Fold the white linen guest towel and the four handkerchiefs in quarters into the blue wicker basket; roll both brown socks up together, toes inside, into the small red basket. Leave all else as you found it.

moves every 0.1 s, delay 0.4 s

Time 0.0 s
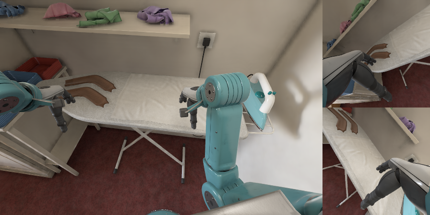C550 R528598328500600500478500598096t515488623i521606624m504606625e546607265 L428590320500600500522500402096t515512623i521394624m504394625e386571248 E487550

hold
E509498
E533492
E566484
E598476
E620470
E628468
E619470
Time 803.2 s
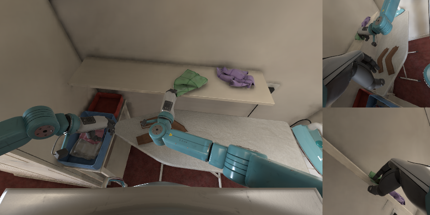C555 R517630359527559576519419555013t515525625i516563626m506544574e559599273 L448629308500600500421500439031t515476624i521430625m504430625e376566248 E500554

Rt500506500i501494499
R500499501t500506500i501494499
Rt500506499i501495498
Rt499508499
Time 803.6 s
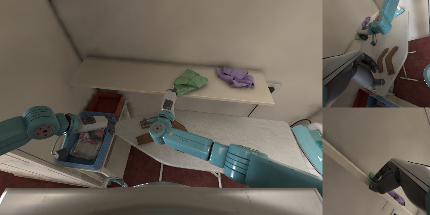C555 R518629360527559576519419555002t515533625i516555626m506544574e560599273 L448629308500600500421500439031t515476624i521430625m504430625e376566248 E500554

Rt500510498i500494498
Rt502523492i503482492m500500498
Rt503534485i505472485m500500497
Rt505537482i507468481m500500497
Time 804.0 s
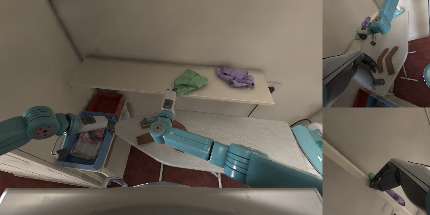C555 R518628360527559576519419555000t515537625i517551626m506544574e560598273 L448629308500600500421500439031t515476624i521430625m504430625e376566248 E500554

Rm500500497
Rm500500497
Rm500500497
Ri506469482m500500497
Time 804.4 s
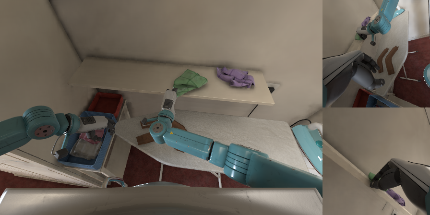C555 R518628360527559576519419555000t514539626i517551625m506544573e560598274 L448629308500600500421500439031t515476624i521430625m504430625e376566248 E500554

Rm500500497
Rm500500497
Rm500500497
Rm500500497
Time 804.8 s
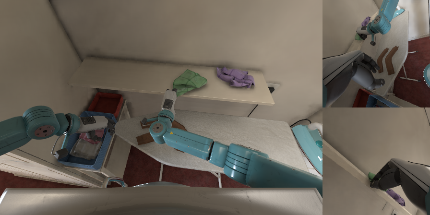C555 R518628360527559576519419555000t514539625i517549625m506544569e560598274 L448629308500600500421500439031t515476624i521430625m504430625e376566248 E500554

Rt505536483m500501498
Rm500501498
hold
hold
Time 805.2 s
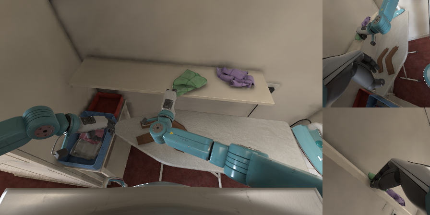C555 R518628360527559576519419555000t514539625i517549625m506544565e560598274 L448629308500600500421500439031t515476624i521430625m504430625e376566248 E500554

hold
R500496499499499501500i506469482
R499491497497496502500
R499486494495494502500
R498482491493492502500
R498480489491489502500
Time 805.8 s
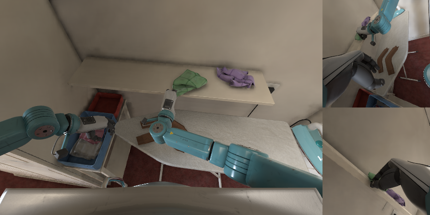C555 R518628360527559576519419555000t514539625i517549625m506545562e560598274 L448629308500600500421500439031t515476624i521430625m504430625e376566248 E500554

R498479488490488501500
R497479488490487500500e527493504
R497481488489487500500e525491506
R497483487489488499500t510522489i503485490e522491505
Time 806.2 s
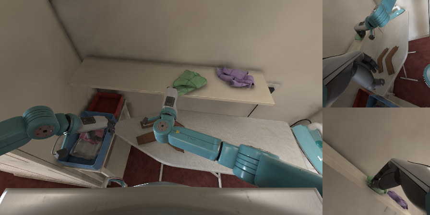C555 R517624358521564574518423561000t512540625i517549625m506545562e568599273 L448629308500600500421500439031t515476624i521430625m504430625e376566248 E500554

R497483487489488499500
R497484486489488499500
R497485486489487499500
R498486486489487499500t507490505i497516507m500498503
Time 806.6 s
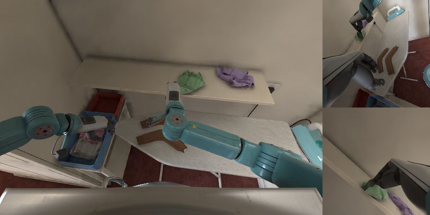C555 R515614351505576565504435576000t508554620i520534618m506546562e580596274 L448629308500600500421500439031t515476624i521430625m504430625e376566248 E500554

R498487487489488499500m500498506
R497489486489488499500m500498508
R497489486489487499500m500499508
R498490485490487498500t508508497i501498499m500500499
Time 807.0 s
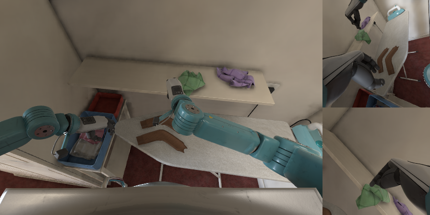C555 R513608345496586551488448585000t508554620i520534619m506546562e588592276 L448629308500600500421500439031t515476624i521430625m504430625e376566248 E500554

R498491485491487496500t507502499i500503501m500500497
R499492485491487495500t507497501i500507503m500500497e509482511
R500492485492486495500t506497501i500507503
R501493484492486494500t505498501m500499500
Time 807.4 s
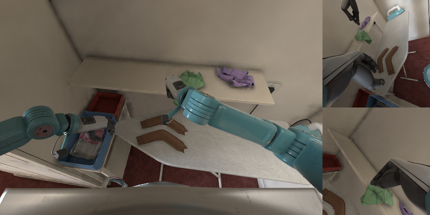C555 R512603339490592538473461588000t507548622i518541622m506544568e593587280 L448629308500600500421500439031t515476624i521430625m504430625e376566248 E500554

R501494483492486494500m500500501
R502494484492486495500i501506502
R502495484492487495500t504498501
R502496485493488495500i501506503
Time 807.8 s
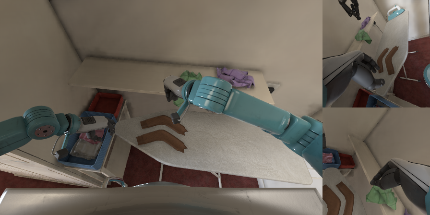C555 R512600331490597521451476584000t508549621i519541622m506544567e597580284 L448630308500600500421500439031t515476624i521430625m504430625e377566248 E500554

R502497487493489496500
R502498490495492497500
R502499493497495498500t502493502i500508503m500500501
R501499497498497499500m500499503
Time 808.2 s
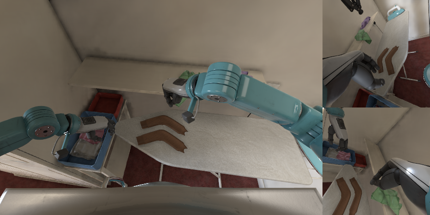C555 R512597323495600508433490574000t509550621i520541621m506544567e599574287 L448630308500600500421500439031t515476624i521430625m504430625e376566248 E500554

Rm500499505
Rt503498501i501503501
Rt502501500i501499500m500500502
Rt502503499m500500499
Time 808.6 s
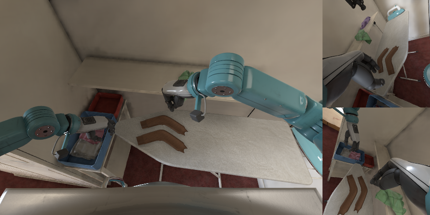C555 R514596318499600501424499565000t509549621i520544623m506544568e600571288 L448630308500600500421500439031t515476624i521430625m504430625e376566248 E500554

Rt502502500m500500497
Rt502500500i500501500
Rt502499501m501500500
Rt502498501i500502501m500500502
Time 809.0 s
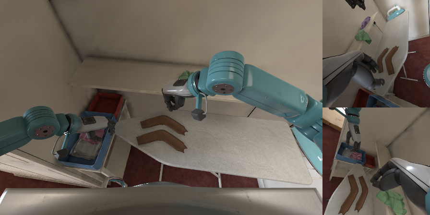C555 R514596318500600500423500564000t510545622i521549625m506543572e600571288 L448630308500600500421500439031t515476624i521430625m504430625e376566248 E500554

Rt502499501m500500503
hold
Ri500503501m500500502
hold
Rt502500500i500501500
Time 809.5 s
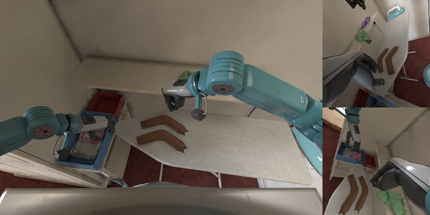C555 R514596318500600500423500564000t509544623i521547624m507543571e600571288 L448630308500600500421500439031t515476624i521430625m504430625e376566248 E500554

Rt502501499i500498499
Rt502501500i500499500m500500499
Rt502500500i500503501
Ri500503501m500501500
Rm500500501
hold
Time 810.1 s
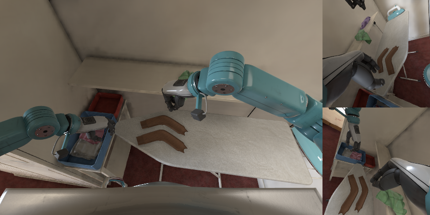C555 R514596318500600500423500564000t510544623i521549625m506543573e600571288 L448630308500600500421500439031t515476624i521430625m504430625e376566248 E500554

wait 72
Rt500493502i500510502m500500506
Rt500478504i502528505m499504524
Rt501460503i502548502m498535547
Rt502455499i503548498m498559544
Rt504467497i501532496m499556526
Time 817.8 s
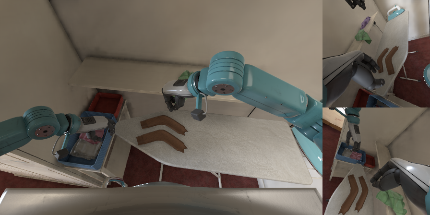C555 R514596318500600500423500564000t510544623i521548625m506543574e600571288 L448630308500600500421500439031t515476624i521430625m504430625e376566248 E500554

Rt503481497i500516496
Rt502490498m500513500
Rt501494499i499503499
Rm500503499
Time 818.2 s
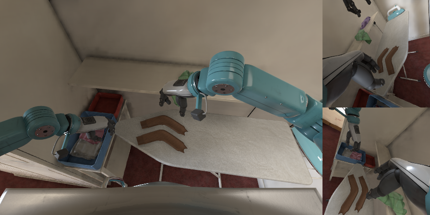C555 R514596318500600500423500564071t511503626i523595627m504583625e600571288 L448630308500600500421500439031t515476624i521430625m504430625e376566248 E500554

R500501500 L500501500
R500505500t501500500e499507500 L500505500e500506500
R500512500i499501500e498515500 L500511500e500513500
R500517500e498522500 L500517500e500519499
R500521500e498525499 L500521500e500522499
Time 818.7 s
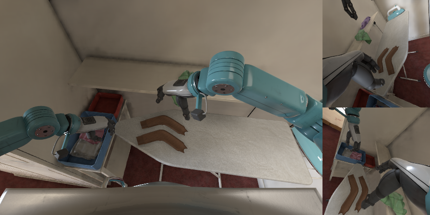C555 R514596318500600500423500564096t514488623i523605625m504606626e600571288 L448630308500600500421500439031t515476624i521430625m504430625e376566248 E500554

R500526500e498528498 L500526500e501524500
R500527500e498528498 L500527500e501525500
R500525500e498526499 L500525500e501524500
R500522500e498524500 L500522501e500522500
